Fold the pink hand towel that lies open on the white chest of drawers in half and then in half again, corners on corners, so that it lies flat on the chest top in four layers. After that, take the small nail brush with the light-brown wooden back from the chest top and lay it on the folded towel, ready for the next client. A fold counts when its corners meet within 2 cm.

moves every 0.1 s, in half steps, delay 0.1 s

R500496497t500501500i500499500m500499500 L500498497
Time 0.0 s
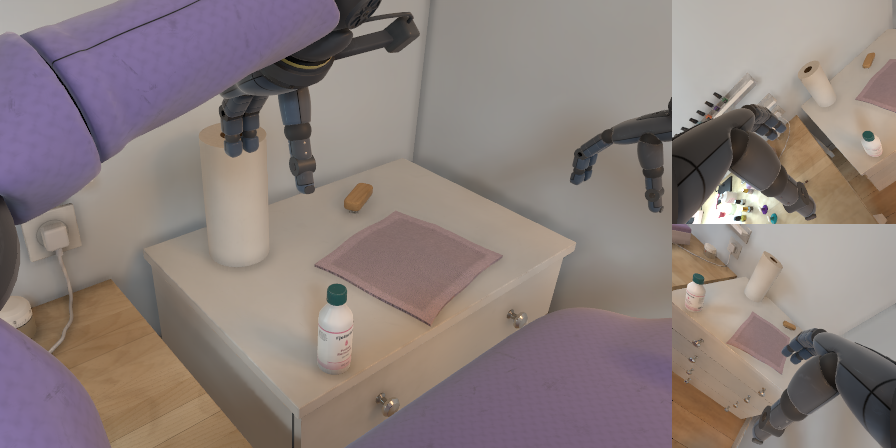C532 R593588421500600501436499576083t517489604i526592607m507592607e660594385 L486561376500600499564500423083t517511604i526408607m507408607e454537301

R493494509500504500500t500511501i500488500m500488500 L490496487
R479492530502512501500 L477494471
R465490551503520500500t500515501i500489500m500489500 L459494452
R454486571503528500500t500513500i500489500m500489500 L446492440
R450484580503532500500t500502500i500499500m500499500 L438490431501500498500
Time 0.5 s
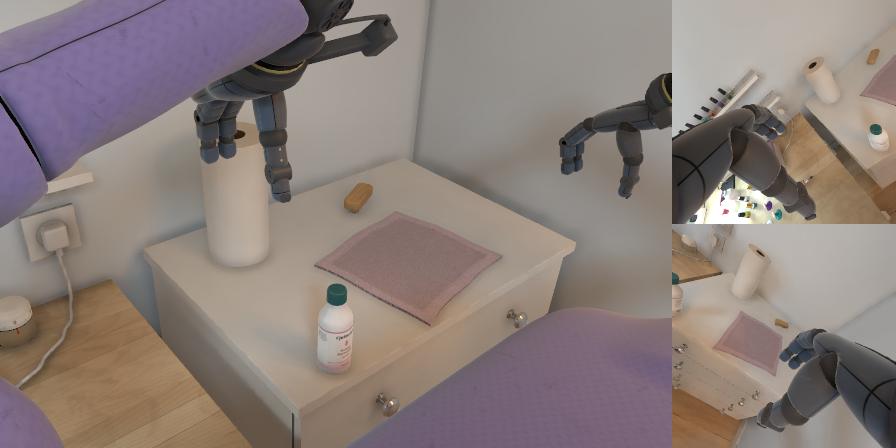C532 R588586430500600501444499583062t517502606i526580607m507580607e657591390 L480560369499600499564500423083t517511604i526408607m507408607e450538296

R449484584503532500500t500511500i500491500m500495500 L437490428e452514429
R449484584504532501500t500504500i500495500m500495500 L437490428e457514428
R448484586504534501500i500495500m500495500 L440488430
R447484583504534501500t500503500i500497500e435452541 L450490440e480512467
R450484580504532501500t501517498i500488498m500494499e434450535 L462494455500500500500e478518457
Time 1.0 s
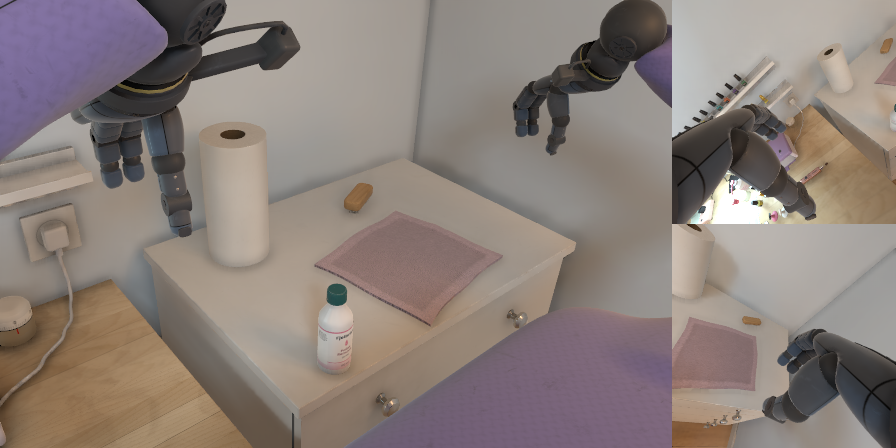C532 R574583454500600503472497596045t517511606i526572607m507572607e642581404 L463558351500600500564500423083t517511604i526408607m507408607e437542278

R460484570504526501500t500501500i500498500m500499500 L477496471
R469488552502520501500t500496500m500499500 L491496485
R481490531502512501500m500503500
hold
Rt500498500 L500498497
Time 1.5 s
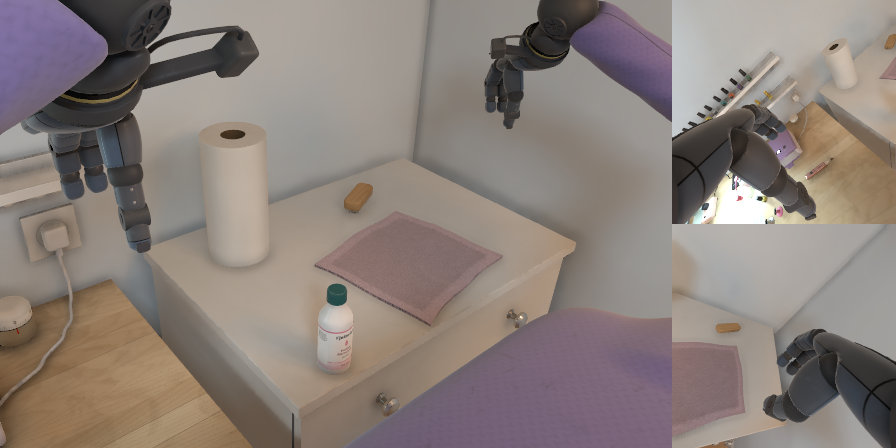C532 R565580468500600504490496599041t517512606i526569607m507569607e628572411 L459558347500600500564500423083t517511604i526408607m507408607e434544271

hold
L500498497
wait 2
R501494496 L501496496
hold
L501496496
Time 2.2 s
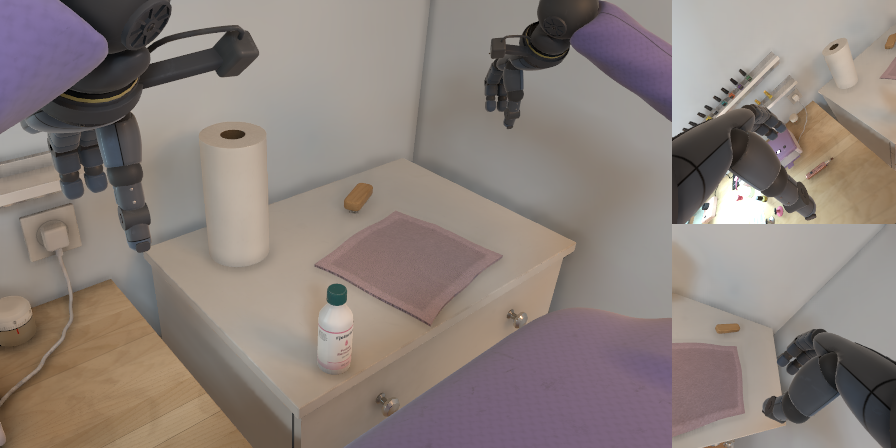C532 R565580469499600505490495599044t517511606i526570607m507570607e628572411 L459558347500600500564500423083t517511604i526408607m507408607e434544271

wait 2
R500500497 L500500497
R500508497e498500499 L498510499e489526517
R500522500500502500500e501504498 L498524499e481548528
R499534502e500518500 L497538500e478560534
R498542499e502528501 L497544500e478564534
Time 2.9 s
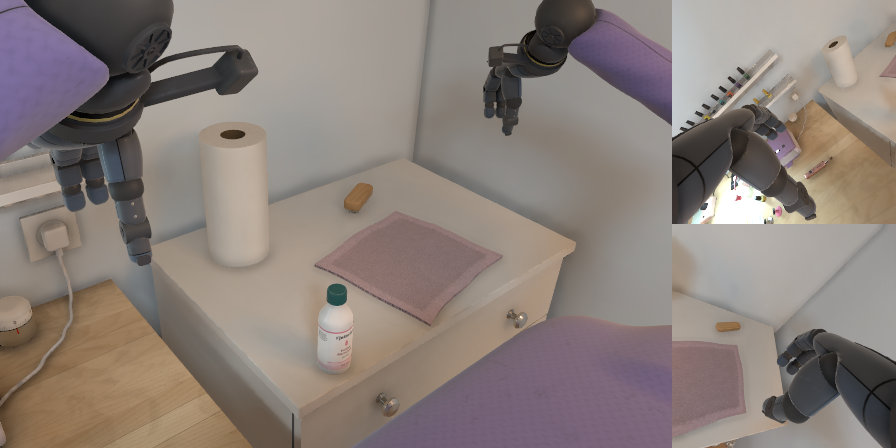C532 R565583469500600505490495599044t517511606i526570607m507570607e629572411 L458561347500600500564500423083t517511604i526408607m507408607e432549274

R500550497e503536502 L498552499498500499500e477570533
R500550497e502538504 L501552498e478566531
R501544498e498538506 L501544498e482558526
R501542498e497540508 L501542498e483556525
R500540497498500499500e495542509 L501542496e483554525
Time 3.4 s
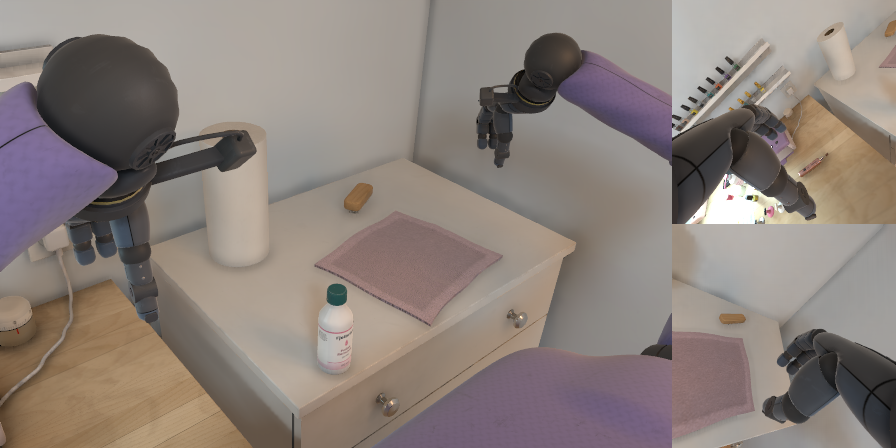C532 R564598469500600505490495599044t517511606i526570607m507570607e630582411 L458575348501600499564499423083t517511604i526408607m507408607e426566282

R500536497e495538509 L500538497e485546519
R500528497e497534508 L500530497e490536513
R501532496e498536506 L501532496e490536510
R500536497e498542506 L501538496e488538509
R500540497e498546509 L500542497e488540509
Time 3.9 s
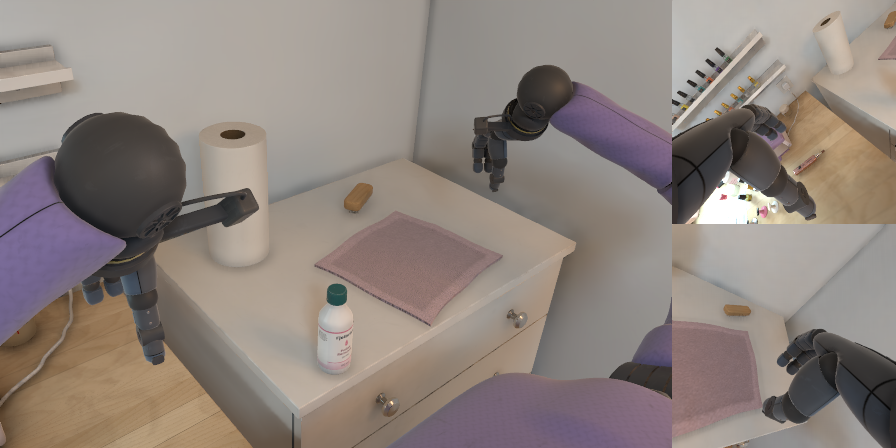C532 R564607469500600504490496599044t517511606i526570607m507570607e630593413 L458585348501600499564499423083t517511604i526408607m507408607e423577286

R501536496e498546509 L501538496e489536507
R502534497e499544507 L504534495e489534507
R501532496e498542506 L504534495e491534508
R501534496502500501500e498544506 L501538496e488536509
R502532494e498544506 L502534494e489534507
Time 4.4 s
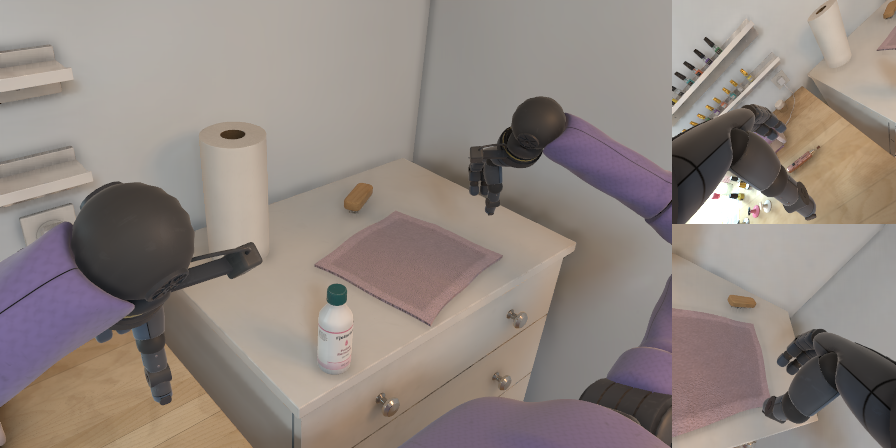C532 R565618469500600504490496599044t517511606i526570607m507570607e630606414 L458596347501600499564499423083t517511604i526408607m507408607e421587288

R504522495e495540506 L505524494502500501500e493530509
R502510494e496522502 L505512494e497518508
R502500494e498502499 L502502494
Re500492497
hold
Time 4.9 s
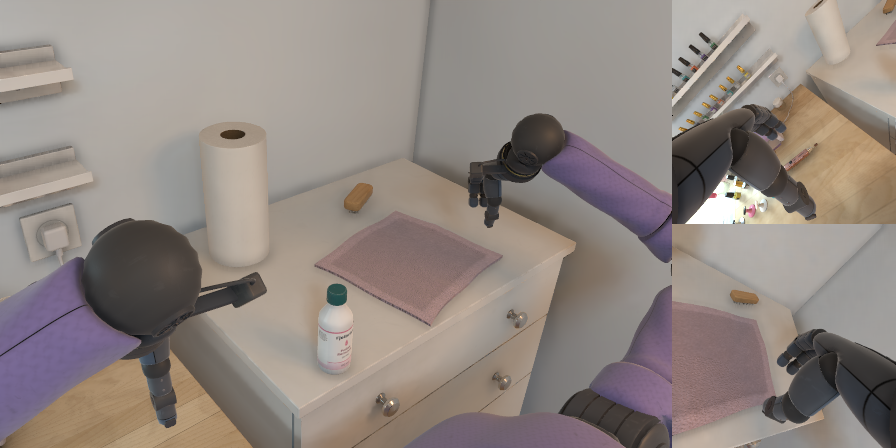C532 R565624468500600505490495599044t517511606i526570607m507570607e631614415 L459602347500600500564500423083t517511604i526408607m507408607e420592289

R500500500500500500500
hold
hold
R500498497
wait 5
R501498498
R504496498
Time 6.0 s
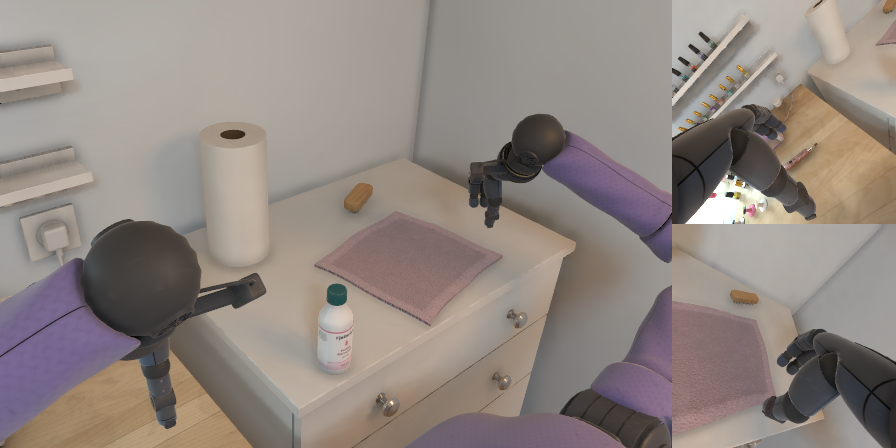C532 R565624468499600505490495599044t517511606i526570607m507570607e631614415 L459602346500600500564500423083t517511604i526408607m507408607e419592289

R507496501500502503500
R510496503501504506500
R512496504499506507500
R513494506498508509500e507500495
R518494506498508509500e507502495
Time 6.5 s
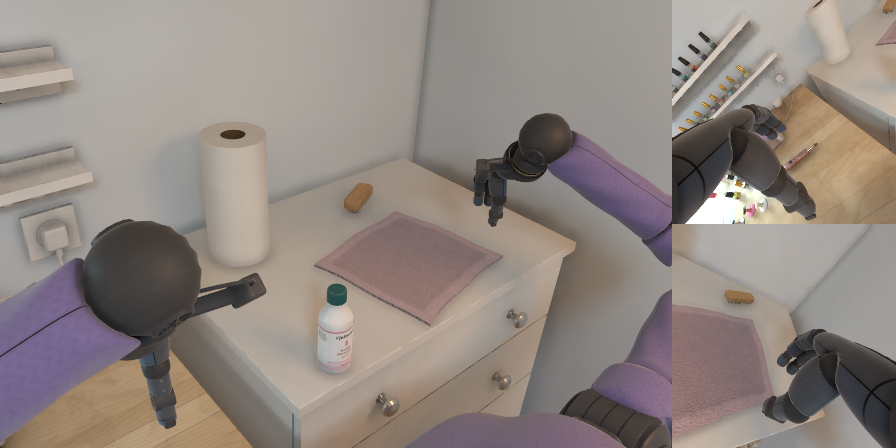C532 R567624469496600505493495600044t517511606i526570607m507570607e632616415 L459602346500600500564500423083t517511604i526408607m507408607e419592289

R519496508500510510500e508508496
R521500509499510512500e507512498 L501498498
R523498510497512513500e508512496
R524498511498512516500e507514498
R523498513496512518500e507516498
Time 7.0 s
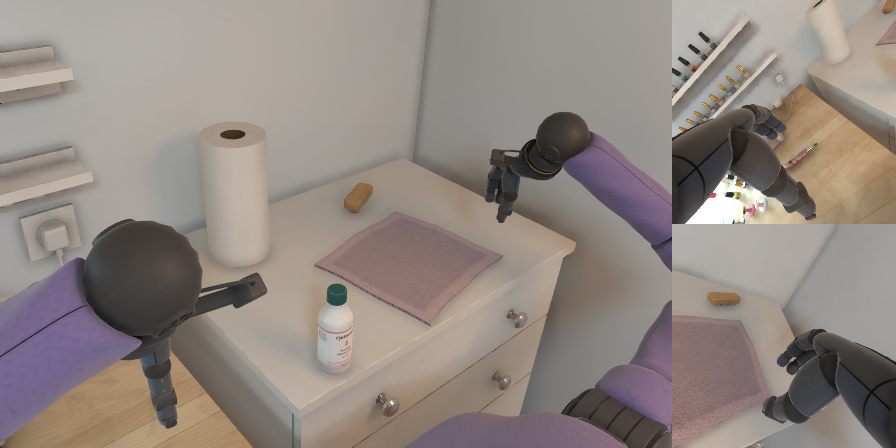C532 R572624473485599504504497600044t517511606i526570607m507570607e634619413 L459602347500600500564500424083t517511604i526408607m507408607e419592289

R524500514496512518500e507518498
R523504516495514519500e506522499
R522504514495514519500e506524499
R520506516494512521500e503526502
R518506516496512522500e500526503
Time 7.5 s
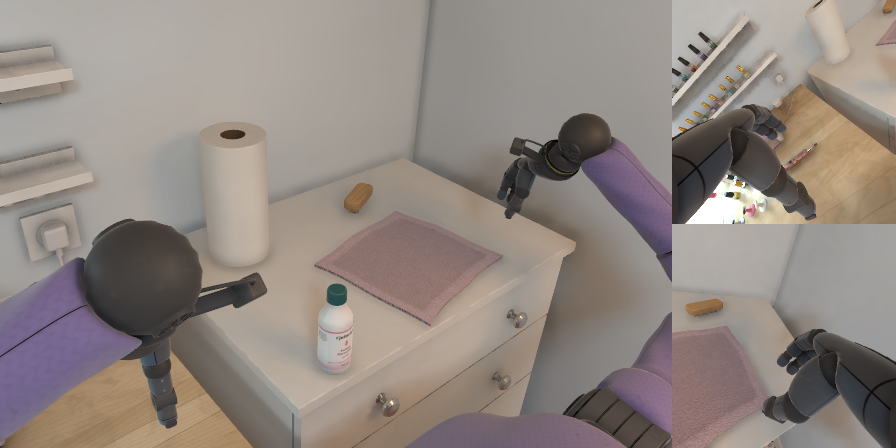C532 R578624477469595502515502599044t517511606i526570607m507570607e637626413 L459602347500600500564500423083t517511604i526408607m507408607e419592289

R515508517494514523500
R509510517491512524500
R504512518491510524500e493528509 Le499504504
R496510518493510525500e486534514
R490508520492510527500e481534518
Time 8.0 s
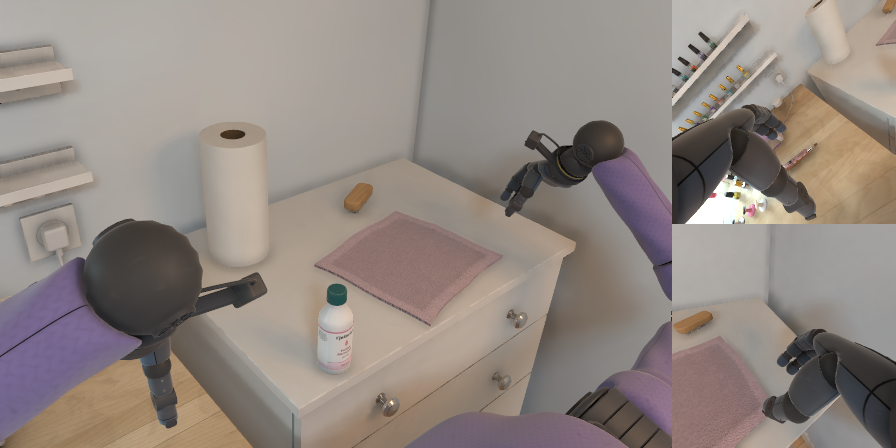C532 R580627483448586501524514596044t517511606i526570607m507570607e636634414 L459602347500600500564500424083t517511604i526408607m507408607e419592289

R484508520490508525500e483522515
R478508518491508524500e478524518
R471504518491506524500e474524520
R464498517491504524500e466524524
R455494515493502522500e461520528
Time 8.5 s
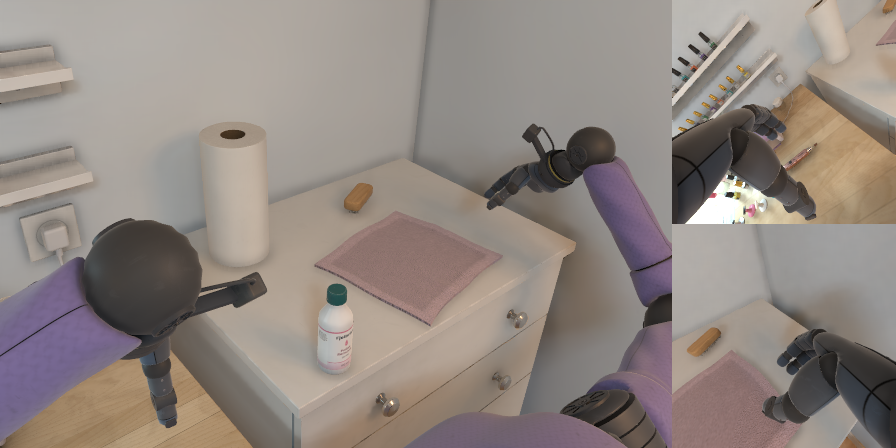C532 R574629489429570498526529592044t517511606i526570607m507570607e631641419 L459602347500600500564500423083t517511604i526408607m507408607e420592289

R445496515492500519500e457514529
R435498515492498517500e452510531
R423506513491494511500e447506532
R416522510490488503500e442502531
R414532506491486498500e445498528
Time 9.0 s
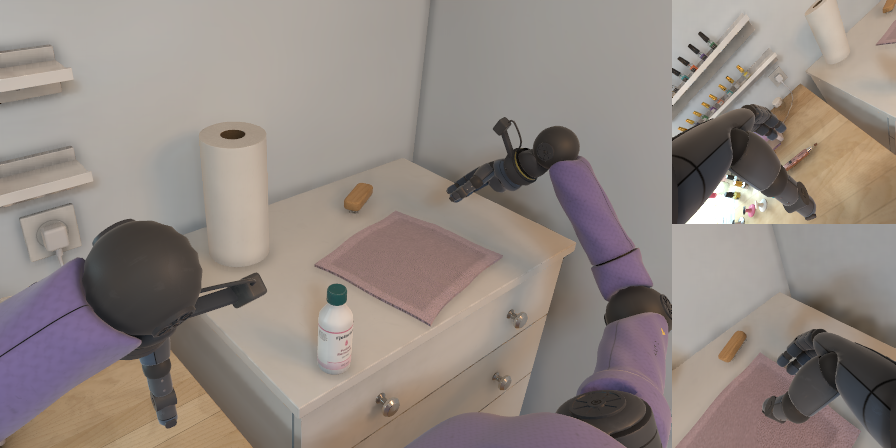C532 R558629494420559492519539590044t517511606i526570607m507570607e620644426 L459602347500600500564500424083t517511604i526408607m507408607e419592289

R415536502493486492500e447494525
R414536499496484489500e446490524
R417530496497484488500e446484521
R422526495499486489500e443482521
R427522493500486487500e446478516
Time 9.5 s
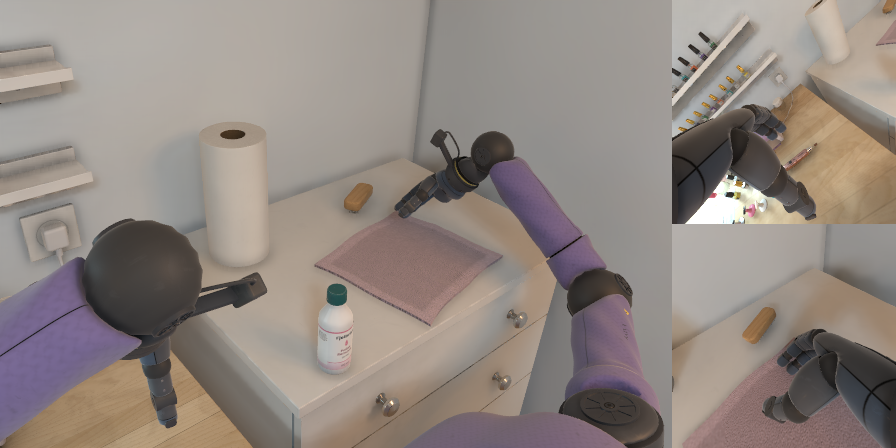C532 R535639495427564476509544590044t517511606i526570607m507570607e606642433 L459602347500600500564500424083t517511604i526408607m507408607e420592289

R431518491502488484500e446476514
R438512492505490484500e447472512
R442510493506490482500e447470509
R448506495509490482500e448466508
R454500497509492482500e452464503
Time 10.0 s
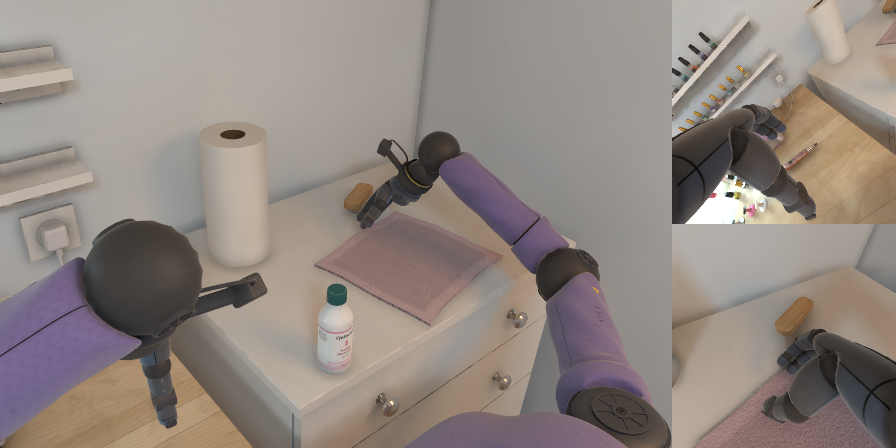C532 R516645493442576470505540592044t517511606i526570607m507570607e594634436 L459602347500600500564500423083t517511604i526408607m507408607e420592289

R464494500511494483500e456462501
R473492502512496481500e458462498
R482492504513498480500e462462496
R492492507512502479500e464464494
R504494511510508477500e462466496
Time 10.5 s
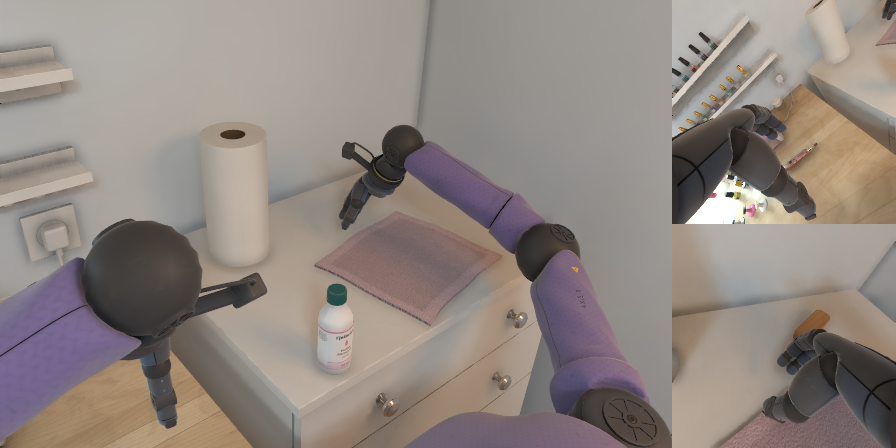C532 R508645495457587477507529595044t517511606i526570607m507570607e584624436 L459602346500600500564500423083t517511604i526408607m507408607e420592289

R514496514509512476500e468470492
R524496514507514475500e471476492
R532492515509516476500e471474495
R534488514509518476500e473474492
R536484516509518479500e476478491
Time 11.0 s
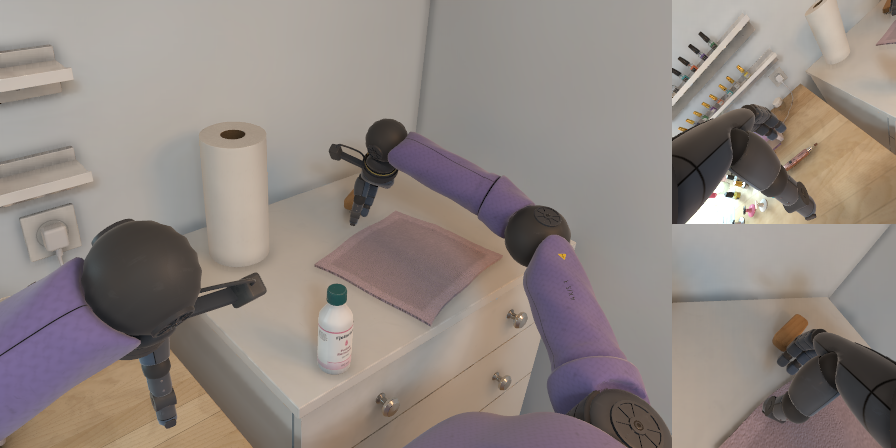C532 R513645499474596486523520595044t517511606i526570607m507570607e578615434 L459602346500600500564500423083t517511604i526408607m507408607e420592289

R536482516509518479500e475480490
R537476514510518480500e477480490
R539474512511518483500e483480489
R540476511510518485500e486484492
R540474511508518486500e485486490
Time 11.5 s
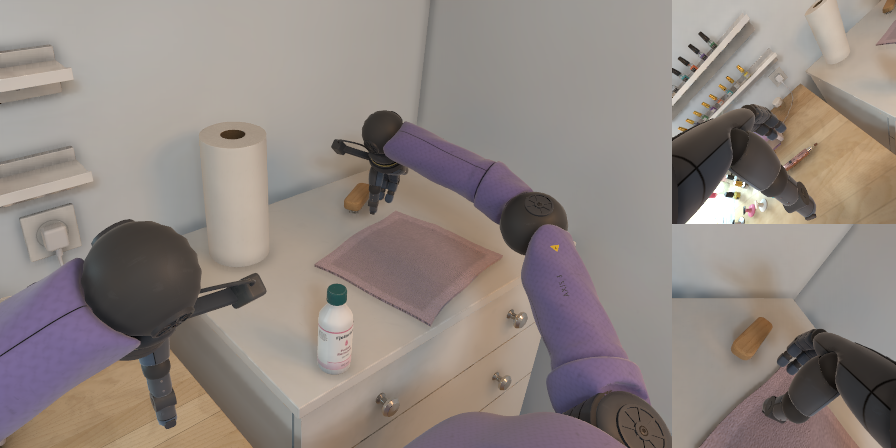C532 R524640504492600498543505590044t517511606i526570607m507570607e574609432 L459602347500600500564500424083t517511604i526408607m507408607e420592289

R541476509507516488500e485492496
R539476508507516491500e492494494
R539480505506516492500e492496497
R535482504506514492500e490494497
R530486503505512494500e490494497
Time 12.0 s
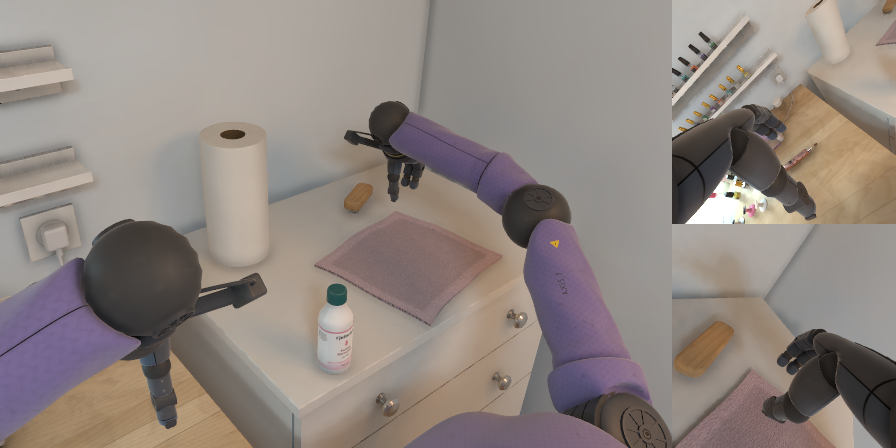C532 R535635508502600505556495582044t517511606i526570607m507570607e574605430 L459602346500600500564500424083t517511604i526408607m507408607e420592289

R524484501505510497500
R518488499504508498500
R514492498501506498500
hold
hold
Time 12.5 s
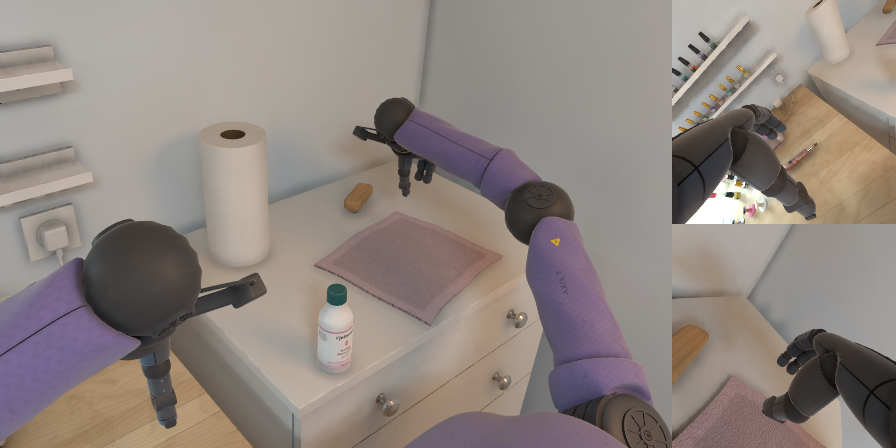C532 R540633509506600507562491578044t517511606i526570607m507570607e574603430 L459602347500600500564500423083t517511604i526408607m507408607e420592289

R504516498499500502500
R507534501495500503500e503528512
R508544503493500505500
R508546503492500507500
R507544501492500507500
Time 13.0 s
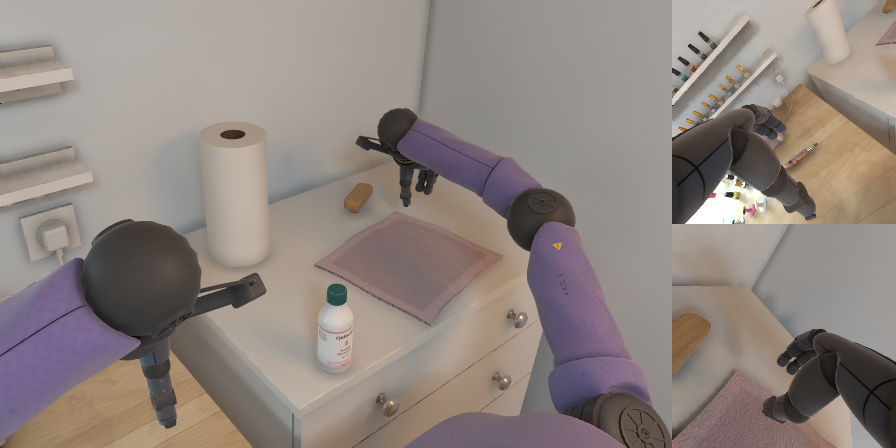C532 R541641510503600504562495578044t517511606i526570607m507570607e576607431 L459602347500600500564500424083t517511604i526408607m507408607e419592289

R509544502493500505500
R506542502493500505500
R506536499493500505500
R506518499
R502504497
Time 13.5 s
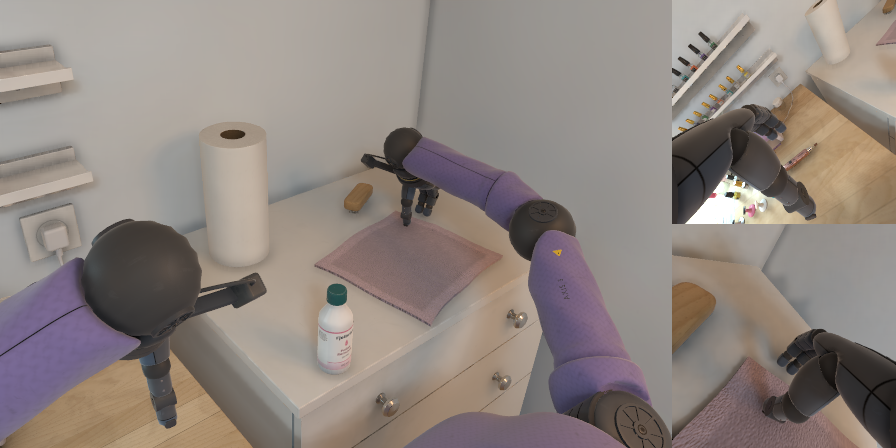C532 R543652510498600497563503578044t517511606i526570607m507570607e579612434 L459602347500600500564500423083t517511604i526408607m507408607e420592289

hold
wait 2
R501498498
R500500497
R501502496
R501504496
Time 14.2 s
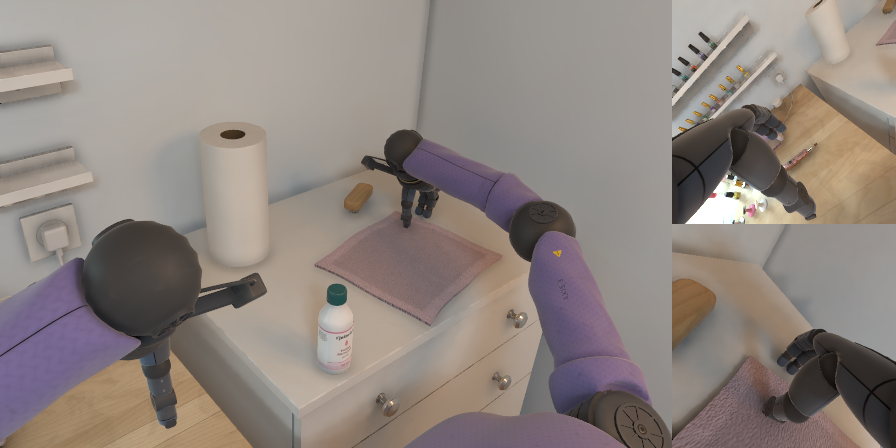C532 R543653510498600497563503578044t517511606i526570607m507570607e579613434 L459602346500600500564500423083t517511604i526408607m507408607e420592289

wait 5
Rt500501500
R501504496t500505500i500497500m500498500
R499504494t500508499i500495499m500497499
R498504493t500510499i500493499m500496499
R498504493t500507499i500495499
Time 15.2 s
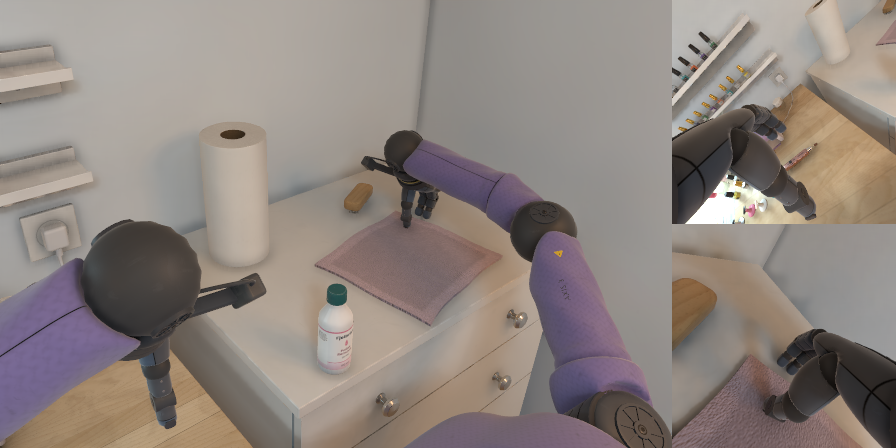C532 R542653510498600498563503578042t517512606i526569607m507569607e579613434 L459602346500600500564500423083t517511604i526408607m507408607e420592289

R499502494500500500500t501509499i500494499m500497500
R499502494t501505500i500496500
R501502493t500502501i500496501m500496501
R501502493i500499501m500500501
R499502494505500494500t501504500i500496500m500498500
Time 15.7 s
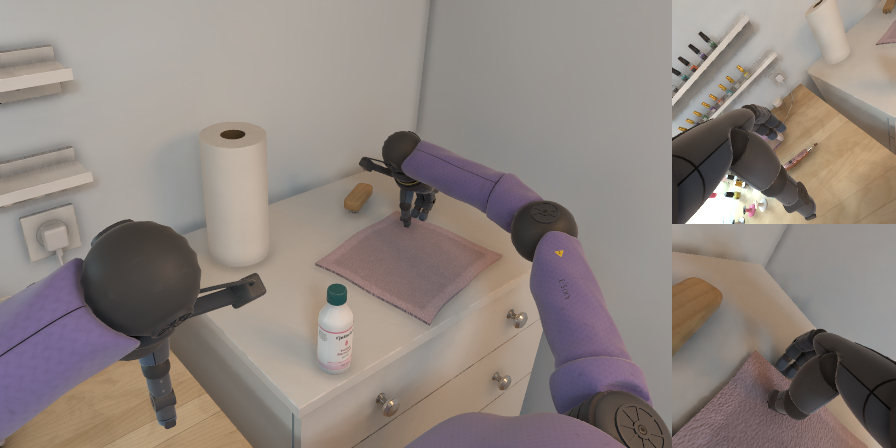C532 R541653509497600497562504578026t517521605i526563606m507563606e579613434 L459602346500600500564500423083t517511604i526408607m507408607e420592289

R496502492510500490500t501508498i500493498m500497499
R496502489514500488500m500496499
R497502490516500487500t501507499i500494499
R499502492517500485500i500495499m500499500
R498502493517500485500t500503500m500499500
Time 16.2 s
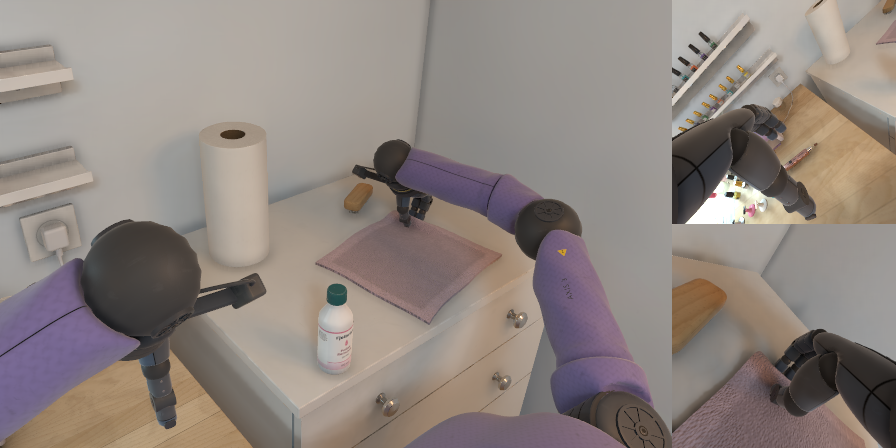C532 R540653508505600506562492578014t517528603i526557605m507557605e580612433 L459602346500600500564500423083t517511604i526408607m507408607e420592289

R498504493518500486500t500502500i500496499m500499500
R498504493518500486500t500502500
R499504492517502485500i500496499m500499500
R499506492517502485500t500501500
R499506494517500485500t500501500i500496499m500499500
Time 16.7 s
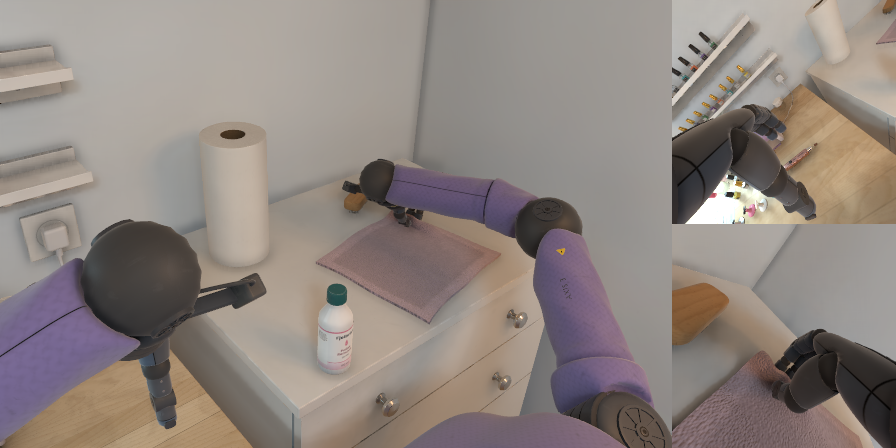C532 R539653506517596522560472575007t517532603i526555605m507555605e580611433 L459602346500600500564500423083t517511604i526408607m507408607e420592289

R501504496516500487500m500499501
R502504497509500492500
Ri500496500
R503506500t500501500i500496499
Rm500499500
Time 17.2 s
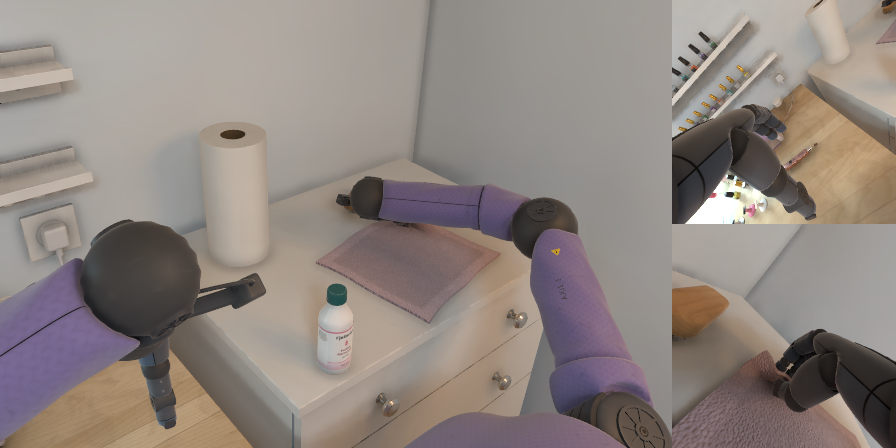C532 R539653506525591532557459571003t517534603i526553605m507553605e579611433 L459602346500600500564500423083t517511604i526408607m507408607e420592289

Ri500496499m500499500 L501498498
R504504498
hold
Rt500501501i500496499m500499500
R504502498
R507492491502492497500t500502500i500495499m500498500
R510482480504484495500e534502502
R512474471502478497500t500503499i500494498m500497499e551500500
R512474466501474498500e559502496
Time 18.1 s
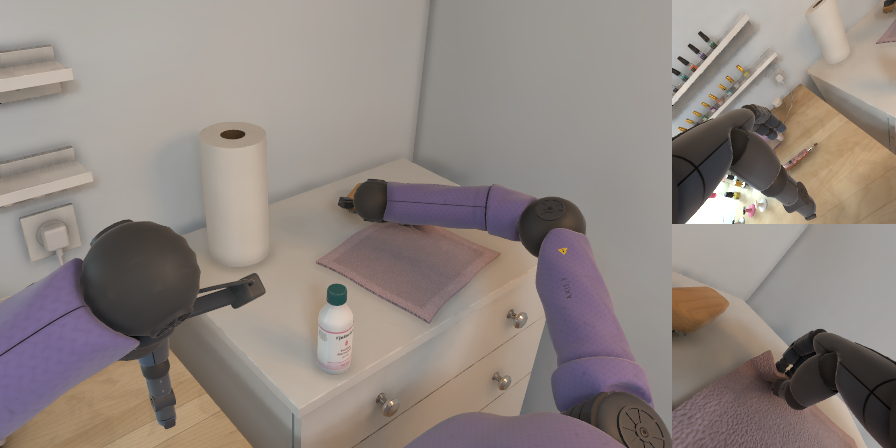C532 R540651504525590535552457574002t517534604i526552606m507552606e583611433 L459602347500600500564500423083t517511604i526408607m507408607e420592289

R511480457500468500500e565508495
R510486452500466500500e573514491
R507488442500468500500t500504499e565522492
R503490434500470500500e556530493
R498490432500476500500
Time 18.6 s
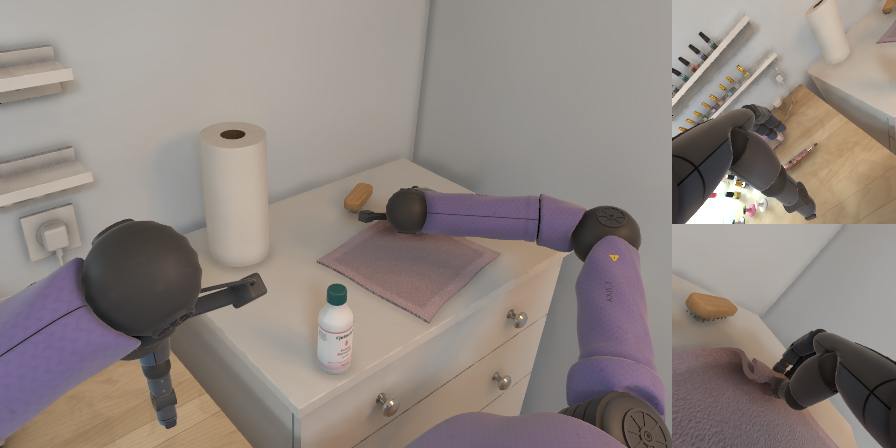C532 R542646492514590541529456585002t517534604i526551606m507551606e602613431 L459602346500600500564500423083t517511604i526408607m507408607e420592289

R489490433497482500500
R478486434499496502500i500495498
R467486438500508500500
R457484448500516500500e431464510
R454478459500522500500e418458507
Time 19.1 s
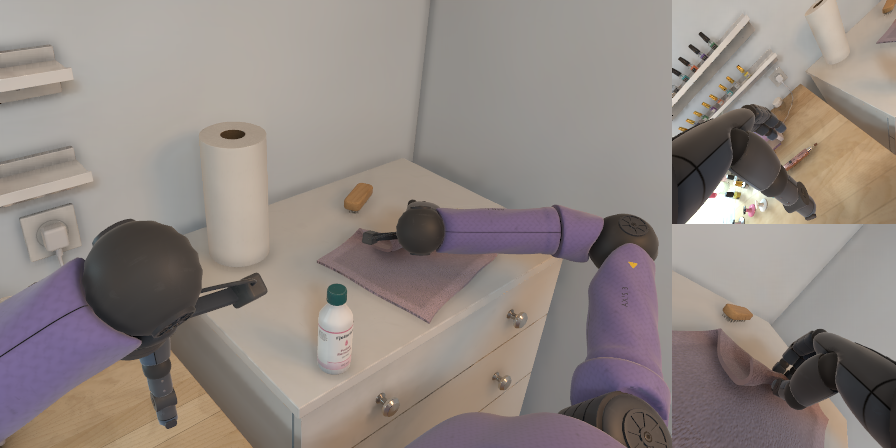C532 R537644475510590543520456588002t518534604i526551606m507551606e605614430 L459602346500600500564500423083t517511604i526408607m507408607e420592289

R452470467500530500500e405460504
R447472474498534499500e394456496
R446474478500532500500e394448483
R448478482500530500500e401444471
R450482486502526501500e404456467
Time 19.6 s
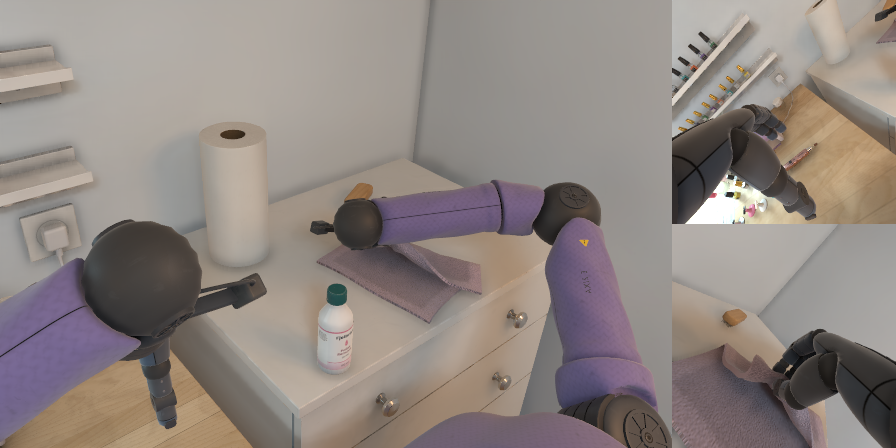C532 R524639467521590538542457580002t517534604i526551606m507551606e581602429 L459602346500600500564500424083t517511604i526408607m507408607e420592289

R451484487502524501500e406470467
R456490488500522500500e417484470
R463490489502518501500e429492474
R481494492t501505499m500498500e457500487
hold
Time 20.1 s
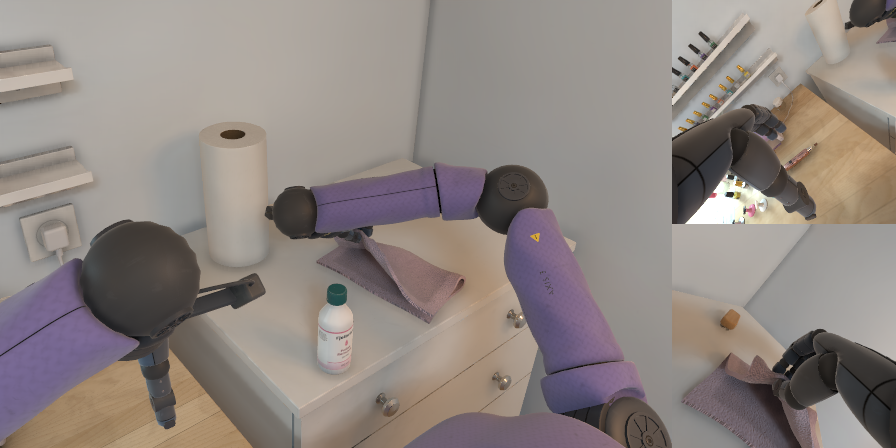C532 R512636464529590533559456568002t516534604i526551606m507551606e560593421 L459602346500600500564500423083t517511604i526408607m507408607e420592289

R503498500500500500500i500495498
Ri500494498m500497499
R501496498
Rt501506498
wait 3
R501508508500504500500
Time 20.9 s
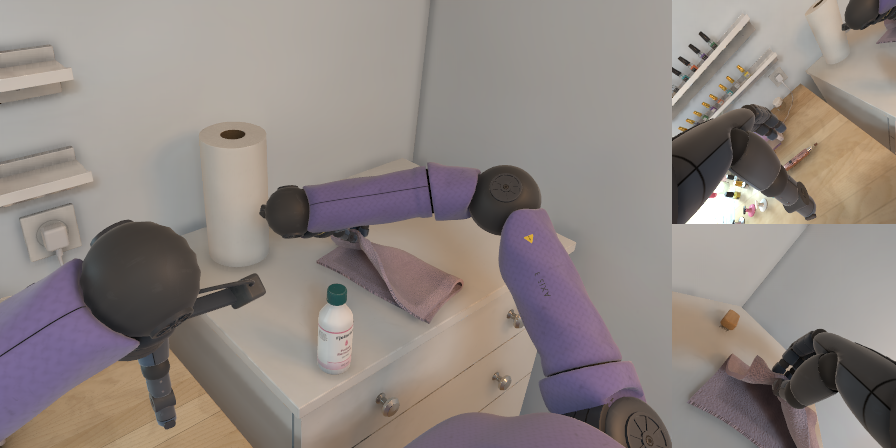C532 R511636464529590533559456567001t516534604i526551606m507551606e558593421 L459602346500600500564500424083t517511604i526408607m507408607e420592289

R500518516500506500500
R498526519500506500500
R499526517502506501500
R500526513
R501526508500502500500
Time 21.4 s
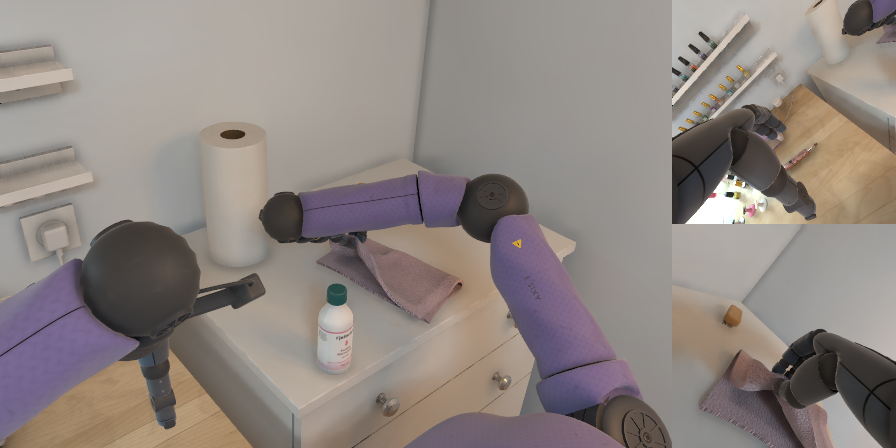C532 R510641468530590531563456565001t516534604i526551606m507551606e556597422 L459602346500600500564500423083t517511604i526408607m507408607e420592289

R501528506
R501526506
R500516503
R503504500
hold
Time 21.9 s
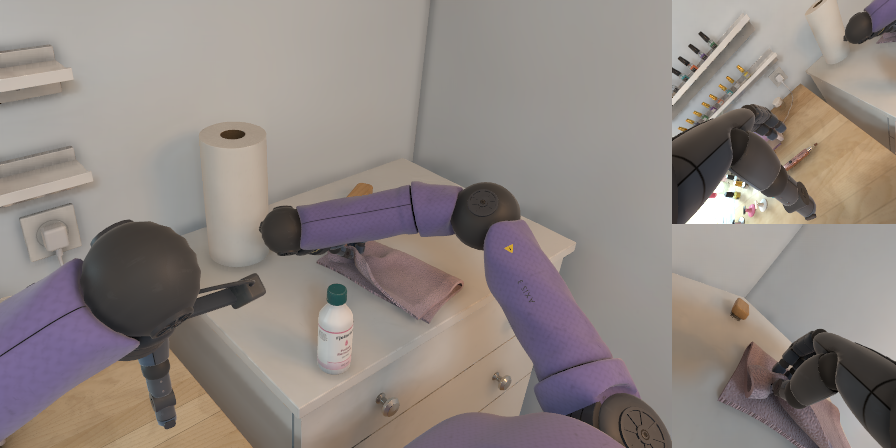C532 R510648470531590531563456564001t516534604i526551606m507551606e554601424 L459602346500600500564500423083t517511604i526408607m507408607e420592289

hold
R502490497502498507500
R504482495503494515500e521484499
R508474493504492524500
R509472492506490528500i500494498
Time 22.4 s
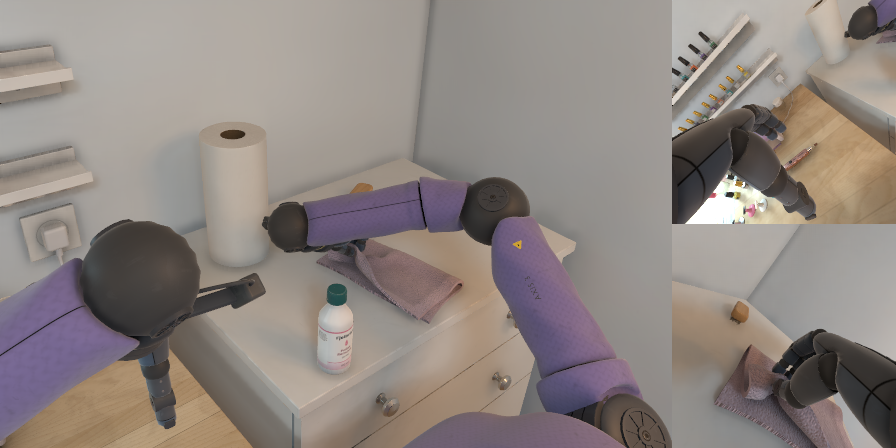C532 R510647470525591533564459565001t516534604i526551606m507551606e557599424 L459602346500600500564500423083t517511604i526408607m507408607e420592289

R509472495507488531500
R512470494507488531500
R519468495505490532500m500497499
R523468493502492532500
R527470495501494531500
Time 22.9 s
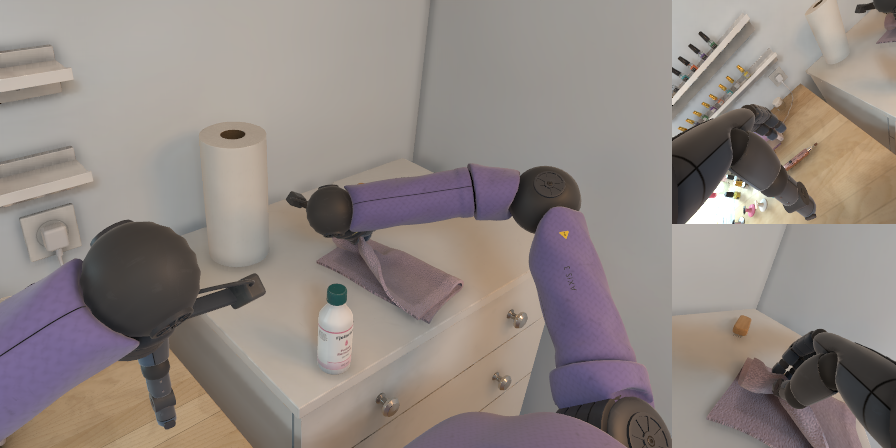C532 R512639468496592539567474570001t516533604i526550606m507550606e573595425 L459602346500600500564500423083t517511604i526408607m507408607e420592289

R528474497501496528500i500494498
R527480498501496524500e554520509
R520482498501496518500e537526511
R511490499
hold
